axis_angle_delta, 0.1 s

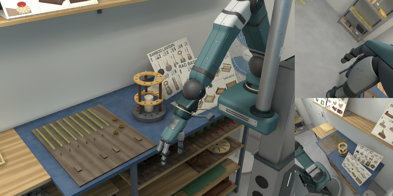R 43 546 1085, 0 0 -100, 0 100 0, 50, tips 15 7 126, 21 89 127, 3 54 110. Base. Camera -541 1129 1764, 68 -56 -48, -64 -77 -2

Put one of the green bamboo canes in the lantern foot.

position: 0.0 0.0 0.0; gripper: 7.1; thumb: 0.0 -1.9 -0.3; index: -0.5 1.6 -0.4; middle: 0.3 -1.2 -3.2
base: 0.0 0.0 0.0
